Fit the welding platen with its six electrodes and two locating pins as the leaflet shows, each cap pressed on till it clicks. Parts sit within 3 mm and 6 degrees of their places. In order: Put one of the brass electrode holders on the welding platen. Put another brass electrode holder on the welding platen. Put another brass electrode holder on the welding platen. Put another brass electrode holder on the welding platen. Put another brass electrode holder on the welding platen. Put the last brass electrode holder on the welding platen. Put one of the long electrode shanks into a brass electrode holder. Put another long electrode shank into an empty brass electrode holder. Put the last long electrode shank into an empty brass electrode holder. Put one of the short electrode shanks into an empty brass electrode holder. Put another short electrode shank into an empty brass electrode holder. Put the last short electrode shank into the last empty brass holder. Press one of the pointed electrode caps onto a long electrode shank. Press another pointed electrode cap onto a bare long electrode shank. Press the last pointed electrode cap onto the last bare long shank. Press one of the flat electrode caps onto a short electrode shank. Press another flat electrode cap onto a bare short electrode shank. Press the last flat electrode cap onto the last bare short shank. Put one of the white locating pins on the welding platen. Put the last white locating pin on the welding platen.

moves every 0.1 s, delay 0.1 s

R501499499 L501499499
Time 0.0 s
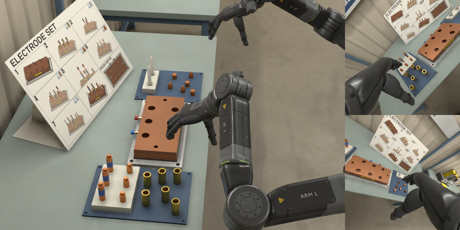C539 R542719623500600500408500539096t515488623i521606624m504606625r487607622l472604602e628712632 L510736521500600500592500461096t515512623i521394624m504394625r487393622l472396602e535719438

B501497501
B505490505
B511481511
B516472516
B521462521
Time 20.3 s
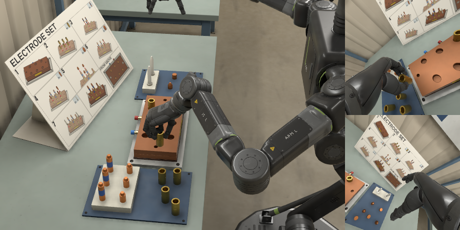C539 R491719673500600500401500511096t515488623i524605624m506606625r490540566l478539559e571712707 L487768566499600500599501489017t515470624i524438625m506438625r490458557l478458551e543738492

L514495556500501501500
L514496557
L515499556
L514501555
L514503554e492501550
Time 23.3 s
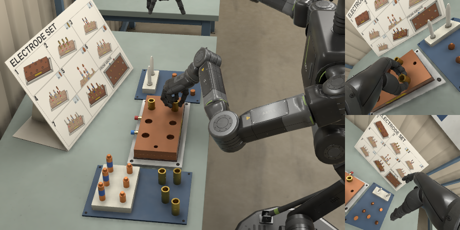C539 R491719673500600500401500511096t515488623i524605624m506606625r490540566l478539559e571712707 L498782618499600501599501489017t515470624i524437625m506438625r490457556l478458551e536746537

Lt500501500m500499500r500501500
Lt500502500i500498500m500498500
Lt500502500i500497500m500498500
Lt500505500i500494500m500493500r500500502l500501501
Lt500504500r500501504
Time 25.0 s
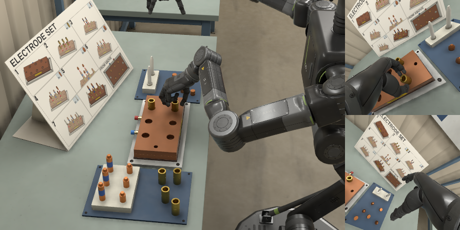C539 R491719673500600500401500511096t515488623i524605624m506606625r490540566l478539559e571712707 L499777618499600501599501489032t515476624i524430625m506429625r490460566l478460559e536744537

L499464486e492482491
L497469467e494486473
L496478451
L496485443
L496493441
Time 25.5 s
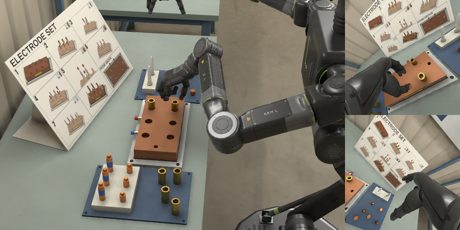C539 R491719673500600500401500511096t515488623i524605624m506606625r490540566l478539559e571712707 L497764601499600502599501489032t515476624i524430625m506429625r490460566l478460559e534739522

L496497440499500499500
L496500442e514498448
L496501442e518496447
L496503441
L495504440
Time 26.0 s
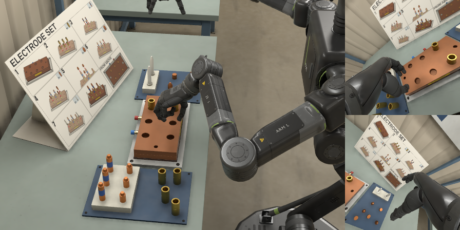C539 R491719673500600500401500511096t515488623i524605624m506606625r490540566l478539559e572712707 L495764571500600501599500489032t515476624i524430625m506429625r490460566l478460559e542738495

L495506440
L495507441
L496509442499500500500
L496511444e533489462
L496513444
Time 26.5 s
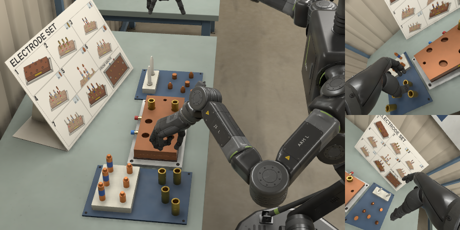C539 R491719673500600500401500511096t515488623i524605624m506606625r490540566l478539559e572712707 L492769541500600500599500489032t515476624i524430625m506429625r490460566l478460559e559735472

L496516446
L497517453
L497519459
L498517473
L500513490
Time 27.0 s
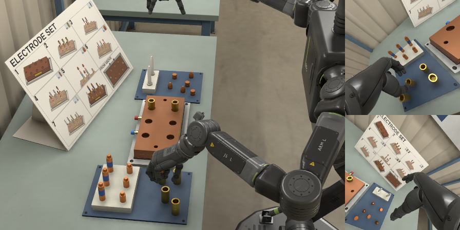C539 R491719673500600500401500511096t515488623i524605624m506606625r490540566l478539559e571712707 L491778519500600500599500489032t515476624i524430625m506429625r490460566l478460559e573732461

L501508502
hold
hold
hold
hold
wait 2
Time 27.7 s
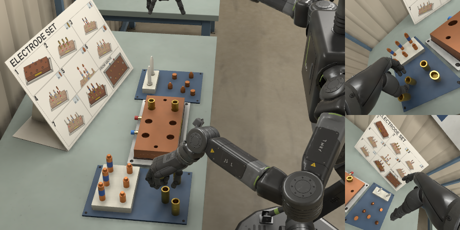C539 R491719673500600500401500511096t515488623i524605624m506606625r490540566l478539559e571712707 L491780519500600500599500489032t515476624i524430625m506429625r490460566l478460559e573732462

L502498501
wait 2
L501499500
hold
L501500500
L501506500
L501513500
L501517500
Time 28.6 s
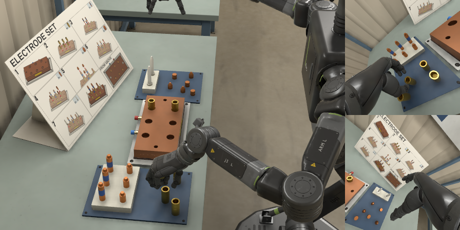C539 R491719673500600500401500511096t515488623i524605624m506606625r490540566l478539559e571712707 L491782519500600500599500489032t515476624i524430625m506429625r490460566l478460559e573733462

L501516500t500498500i500502500m500503500
L501512500t500496500i500505500m500505500
L501508501m500505500
L501504501t500496500i500505500m500505500
Lt500496500i500505500m500505500
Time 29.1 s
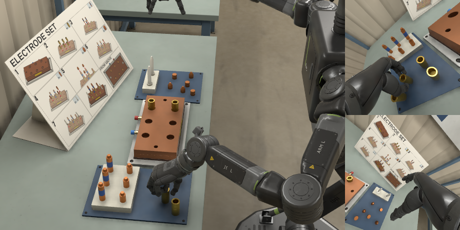C539 R491719673500600500401500511096t515488623i524605624m506606625r490540566l478539559e571712707 L491789519500600500599500489023t515473624i524434625m506434625r490460566l478460559e573736463

Li500505500m500505500
Lt500501500i499500500m501503500
Lt501494499i499502499m500502499
Lt502487496i499505498m500505497r500500497l501500498
Lt502482494i499508497m499507496
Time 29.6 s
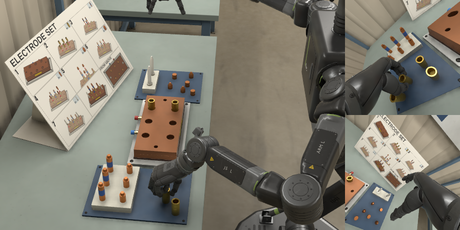C539 R491719673500600500401500511096t515488623i524605624m506606625r490540566l478539559e571712707 L491789519500600500599500489018t515471624i523437625m506438625r490460565l478460559e573736463

Lt502484495r500500497l501499497
L501498500t501484496i499509498m500508497r500500497
L501494500l501500498
L501487500r500500497l500500498
L500478503t501484495r500500497l500500498
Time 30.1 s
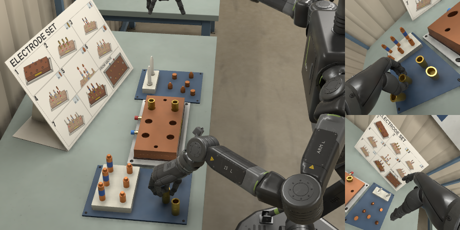C539 R491719673500600500401500511096t515488623i524605624m506606625r490540566l478539559e571712707 L491787519500600500599500489017t515470624i524438626m506438625r490460561l479460555e573735462

L499470508
L497465519r500499497l500499498
L495466533e475499515
L493471545
L493477550t502484495r500499499l500499498
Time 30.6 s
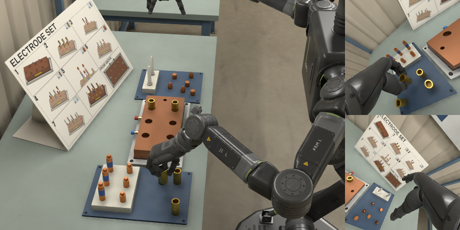C539 R491719673500600500401500511096t515488623i524605624m506606625r490540566l478539559e571713707 L488773531500600500599500489016t515470624i524438626m506438625r490459557l478459552e563734468

L492482552500500501500
L492486553
L492489553r499499499
L492491554e469502543
L492494554e472500544
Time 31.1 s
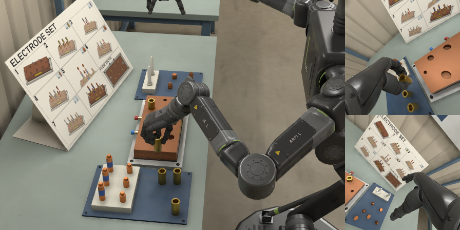C539 R491719673500600500401500511096t515488623i524605624m506606625r490540566l478539559e571712707 L483766558499600500599501489016t515470624i524438626m506438625r490458556l478458551e546738488

L492496554
L492499555501501501500
L492501553
L492504551500500501500
L493507549
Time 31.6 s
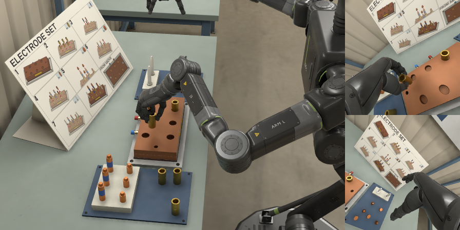C539 R491719673500600500401500511096t515488623i524605624m506606625r490540566l478539559e571712707 L478767586499600500599501489016t515470624i524438626m506438625r490458556l478458551e535738512

L494511544e493500542
L495515538e496501535
L496514524
L499511507
L501506497
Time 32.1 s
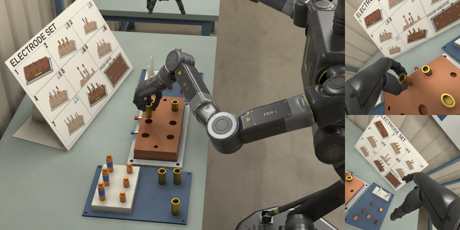C539 R491720673500600500401500511096t515488623i524605624m506606625r490540566l478539559e571713707 L476774602499600500599501489016t515470624i524438626m506438625r490458556l478458551e533739527

L502503495
hold
hold
hold
L500499499501500500500
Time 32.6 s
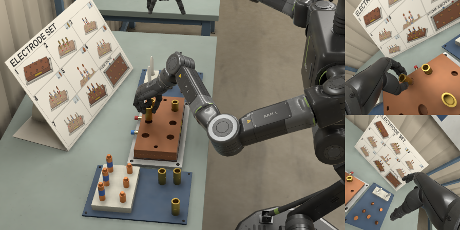C539 R491719673500600500401500511096t515488623i524605624m506606625r490540566l478539559e571713707 L476775601498600500599502489016t515470624i524438626m506438625r490458556l478458551e534740527

L500501498503500499500
L500503497504500499500t503484495i498509497r500499500
L501504498
L501503499
L501503499
